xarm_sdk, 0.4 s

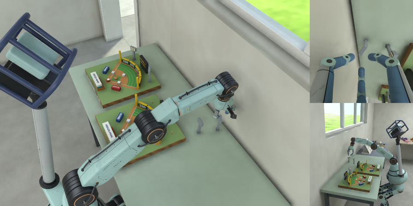R 677 -83 147, 24 12 -96, -69 72 -8, 39, tips 0 -27 146, 23 14 147, -24 14 146. Base. Camera -93 -579 1154, 41 54 -74, 79 -61 -1
arm.set_servo_cartesian([676.6, -82.9, 147.1, -175.0, 15.0, -134.9])
arm.set_gripper_position(231)
arm.move_thumb(0.0, -27.4, 146.1)
arm.move_index(23.5, 13.8, 146.5)
arm.move_middle(-23.5, 13.9, 146.4)
base.move(0.0, 0.0, 0.0)

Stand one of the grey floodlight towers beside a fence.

arm.set_servo_cartesian([678.4, -82.5, 134.7, -175.5, 14.3, -134.6])
arm.set_gripper_position(234)
arm.move_thumb(0.0, -27.3, 146.1)
arm.move_index(23.7, 14.0, 146.4)
arm.move_middle(-23.4, 13.6, 146.0)
base.move(-0.1, -0.1, 0.0)
